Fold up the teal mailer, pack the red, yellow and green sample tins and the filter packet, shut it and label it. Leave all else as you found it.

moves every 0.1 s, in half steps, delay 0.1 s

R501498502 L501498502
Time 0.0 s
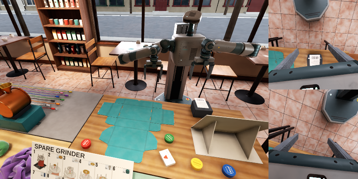C533 R538660538500600500600500500128e472625579 L623638497500600500600500500128e707583506

R501494502 L501494502
R501484502e502488499 L501484502e499488498
R501468502e502472499 L502468503e499472498
R504452502e502454499 L502452503e500456500
R502438503e501448494 L504440502e498446501
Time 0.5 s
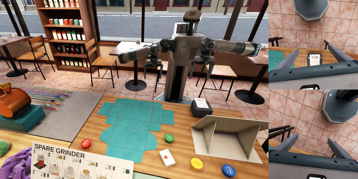C533 R538658537500600500600500500128e472623579 L623636497500600500600500500128e707581506

R502436503e501450492 L503438500e498446501
R501444502e501456494 L503444500e497452500
R501450502e502456496 L501448502e497454500
R501452502e502456499 L502454503e497456500
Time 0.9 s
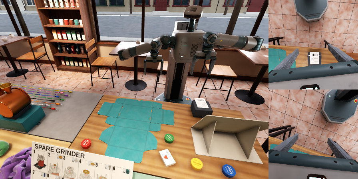C533 R538648538500600500600500500128e472614578 L623626497500600500600500501128e707571507

R501452502e502456499 L502452503e499456498
R502448503e502452499 L502448503e499454498
R504446502e500450497 L501446502e497452500
R504450502e500454497 L501450502e497454500
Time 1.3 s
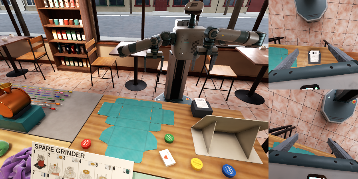C533 R538639538500600500600500500128e472606578 L623617497500600500600500500128e707563506

R501454502e502458499 L502454503e497456500
R501452502e502458499 L502454503e499456498
R501456502e500454503 L502458503e499458498
R502468503e499462506 L501468502e500468497
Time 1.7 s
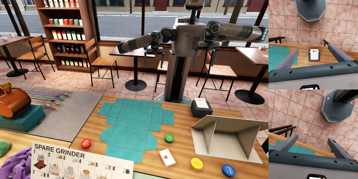C533 R538631538500600500600500500128e472598578 L623609497500600500600500500128e707555507

R502484503e499478506
L503494500
hold
hold
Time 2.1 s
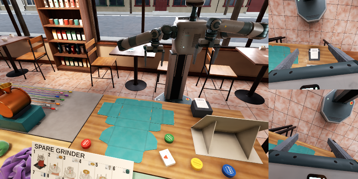C533 R538627538500600500600500500128e472593579 L623605497500600500600500501128e707550506

hold
L502496503 E501500
E514504
E542511
E575519
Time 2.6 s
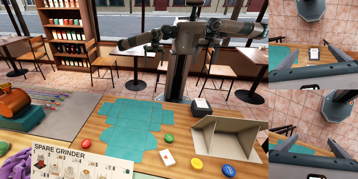C533 R538627538500600500600500500128e472593579 L623605497500600500600500500128e707550506

E601526
E611528
E600526
E571518
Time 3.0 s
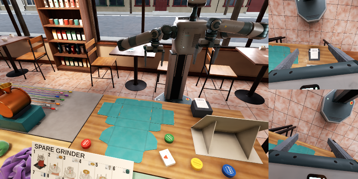C533 R538627538500600500600500500128e472593579 L623605497500600500600500500128e707550506

hold
hold
hold
hold
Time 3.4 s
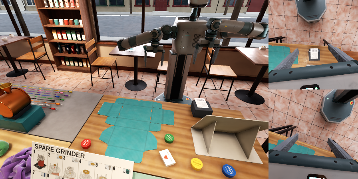C533 R538627538500600500600500500128e472593579 L623605497500600500600500500128e707550506

hold
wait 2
B501497499
B505491496
B511482493
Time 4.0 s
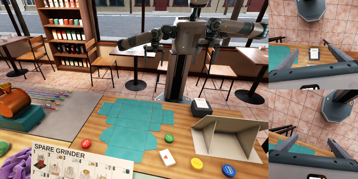C533 R538627538500600500600500500128e472593579 L623605497500600500600500500128e706550506

B516472489
B520463486
B524456483
B527451481
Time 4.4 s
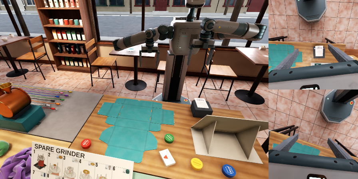C533 R524627534500600500600500497128e459593578 L608605491500600500600500497128e691551497

B529446479
R502498502 B531443478
B532441477
B532441477
